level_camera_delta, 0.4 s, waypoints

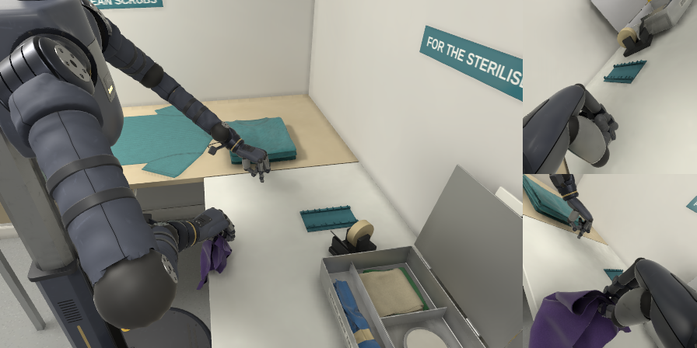R -117 647 677, 28 90 35, 56 -44 70, 1, tips 16 34 125, 22 51 126, 4 50 126, -13 47 122, -28 49 109. L -8 704 1014, 31 94 -15, -85 34 40, 0, tips 21 -45 81, 17 -48 125, 6 -44 74, -10 -40 67, -22 -39 60. Base. Camera 1611, -1 56 83, 100 1 0

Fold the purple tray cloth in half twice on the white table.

R518504504500493500499t500513496i499492497m501496498r500500500l500500500 Lt500500500i500500500m500500501r500500500l500500500 B500500500
